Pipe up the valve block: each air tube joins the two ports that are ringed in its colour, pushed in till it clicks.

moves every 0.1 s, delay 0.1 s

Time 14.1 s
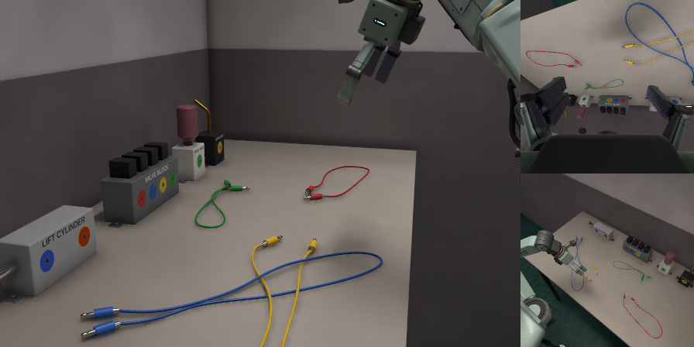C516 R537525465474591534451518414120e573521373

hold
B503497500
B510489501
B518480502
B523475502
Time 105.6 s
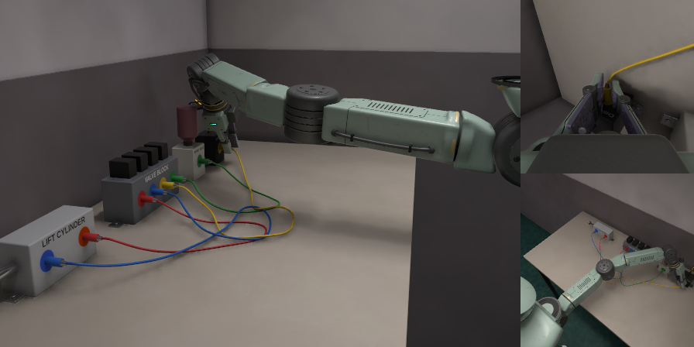C516 R477579602516582555478557421012e521540497

R502500500
hold
hold
R500500500500500500500
hold
hold
hold
R500500500
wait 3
R500500500500500500514
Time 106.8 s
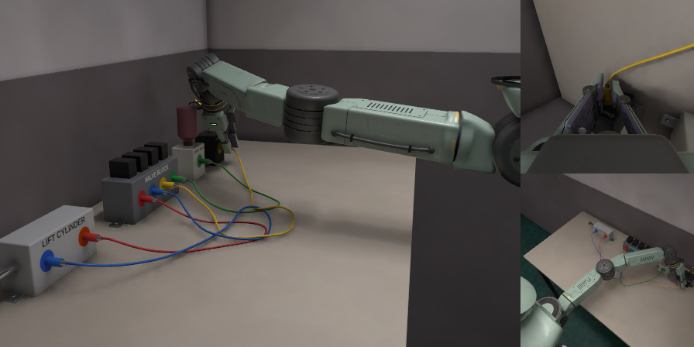C516 R477579602516582555478557421011e522540497

hold
hold
hold
R500500500
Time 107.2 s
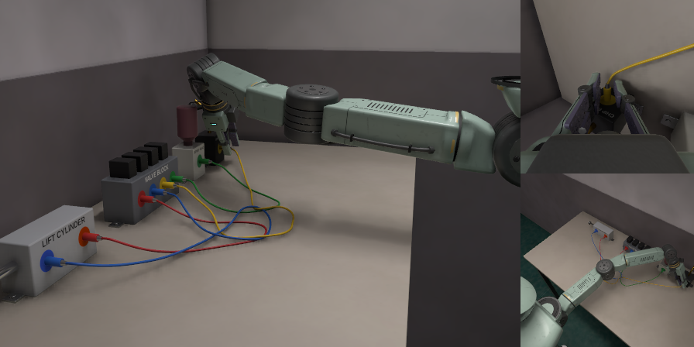C516 R477579602516582555478557421026e522540497

hold
R500499499
R501494497
R504487495
R511478492
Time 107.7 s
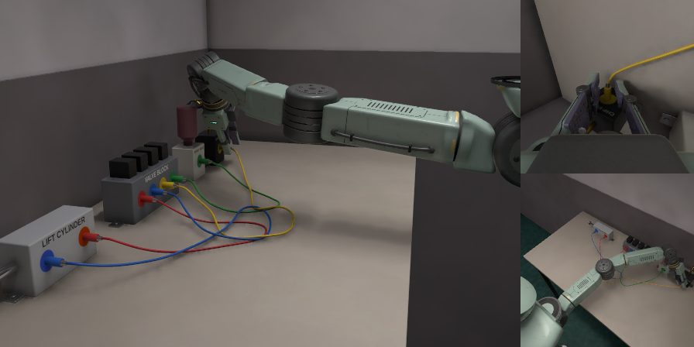C516 R478576601516582555478557421026e521538495

R518472490500500502500
R527471490499498507500
R534474489499496512534
R538478488500496515500
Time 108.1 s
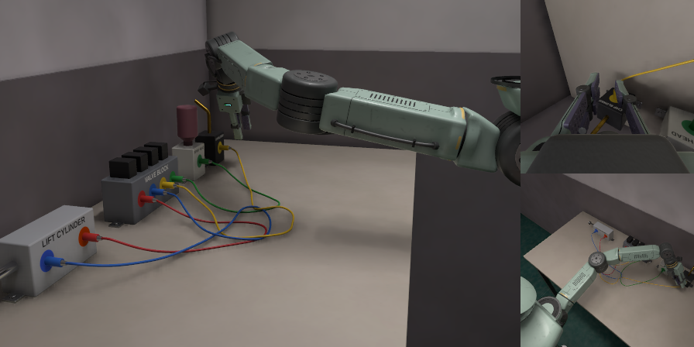C516 R489564597505583555475554420026e518529480

R539480488500496517500
R540482489499495517500e509463476
R539483489499495517500e507475485
R534483490500496517500e504488492
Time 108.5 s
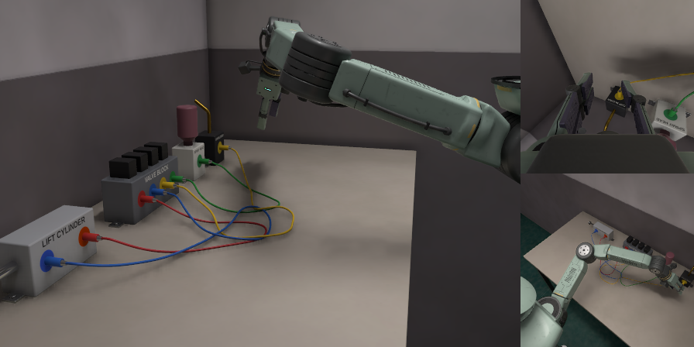C516 R506555592478581554467546417056e521514469

R526486493500496514500e501497499
R517491496500497509500e500501503
R510496498500498505500e500501503
R504498499e500501502
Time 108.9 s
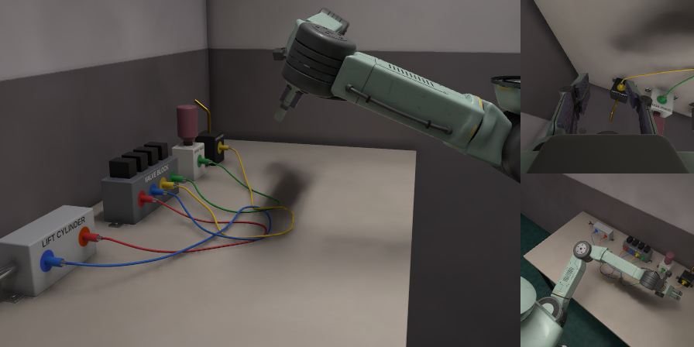C516 R514551589463576553464541416060e521514468

R501499500499500501500e499502501
Re499502501
R500501500
hold
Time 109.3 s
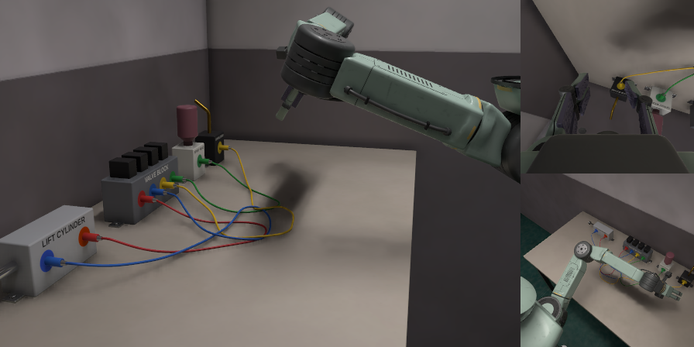C516 R514551589462576552464540416060e521514469

hold
hold
hold
hold
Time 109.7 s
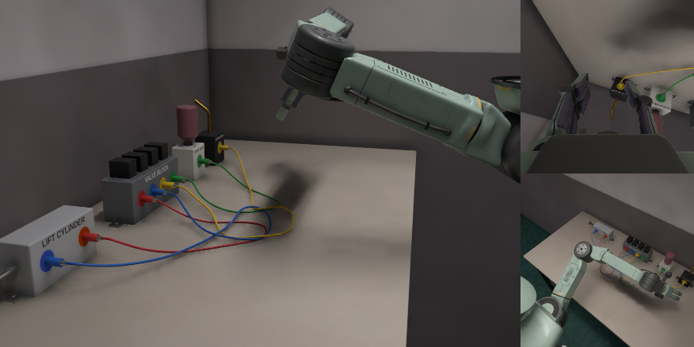C516 R514551589462577552464540416060e521514469

hold
hold
hold
hold
